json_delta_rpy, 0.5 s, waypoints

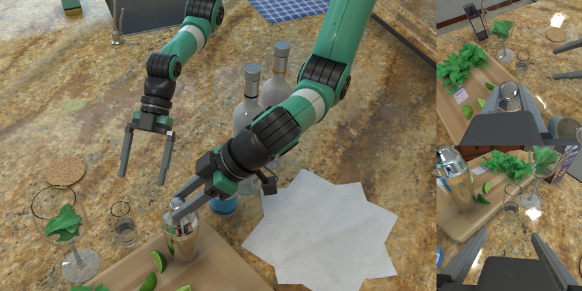R 457 -8 103, 66 33 -67, 44 -90 0, 80. L 503 163 194, 43 -49 -76, -75 -66 0, 32. Base. Camera 822 541 845, -52 -47 -71, -67 75 0

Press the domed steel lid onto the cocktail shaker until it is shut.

{"right": {"position": {"x": 0.1, "y": 0.1, "z": -0.4}}, "left": {"position": {"x": -0.7, "y": 1.7, "z": -3.2}, "grip": 0.99}, "base": {"forward": 0.1, "left": 0.0, "turn_left": 0.0}}
